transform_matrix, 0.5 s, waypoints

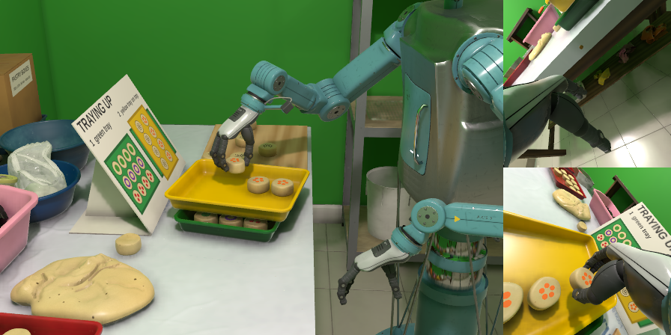R 555 -46 888, 0 0 -100, 90 44 0, 40, tips 16 18 124, 21 73 125, 5 73 125. L 275 240 695, 0 0 -100, -100 0 0, 96, tips 15 12 123, 21 -106 124, 4 -106 125. Base. Camera 560 1309 1449, -3 -92 -39, -100 4 -1
right matrix: -0.439 0.898 -0.001 0.555 0.898 0.439 -0.002 -0.046 -0.001 -0.002 -1.000 0.888; gripper: 0.040; thumb: 0.016 0.018 0.124; index: 0.021 0.073 0.125; middle: 0.005 0.073 0.125
left matrix: 0.000 -1.000 0.000 0.275 -1.000 0.000 0.001 0.240 -0.001 0.000 -1.000 0.695; gripper: 0.096; thumb: 0.015 0.012 0.123; index: 0.021 -0.106 0.124; middle: 0.004 -0.106 0.125
base: 0.000 0.000 0.000

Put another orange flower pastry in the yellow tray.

right matrix: -0.439 0.899 -0.001 0.554 0.899 0.439 -0.001 -0.047 -0.001 -0.001 -1.000 0.845; gripper: 0.025; thumb: 0.016 0.028 0.123; index: 0.020 0.068 0.125; middle: 0.005 0.069 0.124
